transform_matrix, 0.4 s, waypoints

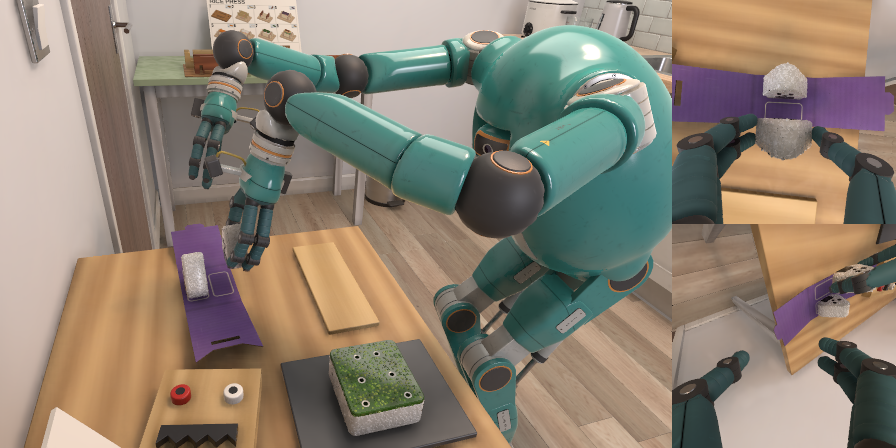R 707 75 103, 23 54 -81, -2 83 55, 76, tips 0 -47 145, 12 46 147, -12 46 147. L 647 248 64, 35 9 -93, 24 -97 0, 59, tips 0 39 145, 12 -37 147, -12 -38 147. Camera 597 863 448, -14 -86 -49, -99 14 5
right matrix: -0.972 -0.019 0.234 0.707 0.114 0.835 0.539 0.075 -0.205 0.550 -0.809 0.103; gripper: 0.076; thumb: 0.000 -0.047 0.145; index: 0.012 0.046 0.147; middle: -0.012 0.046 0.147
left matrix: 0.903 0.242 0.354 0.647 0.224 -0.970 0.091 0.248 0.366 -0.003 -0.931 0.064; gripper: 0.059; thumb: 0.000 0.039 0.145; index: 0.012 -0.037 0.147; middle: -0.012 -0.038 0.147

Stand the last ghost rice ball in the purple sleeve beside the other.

right matrix: -0.972 -0.019 0.234 0.707 0.114 0.834 0.540 0.075 -0.205 0.551 -0.809 0.103; gripper: 0.077; thumb: 0.000 -0.048 0.145; index: 0.012 0.047 0.146; middle: -0.012 0.047 0.146
left matrix: 0.900 0.244 0.361 0.656 0.225 -0.970 0.096 0.250 0.373 -0.005 -0.928 0.053; gripper: 0.045; thumb: 0.000 0.034 0.145; index: 0.012 -0.034 0.146; middle: -0.012 -0.034 0.147
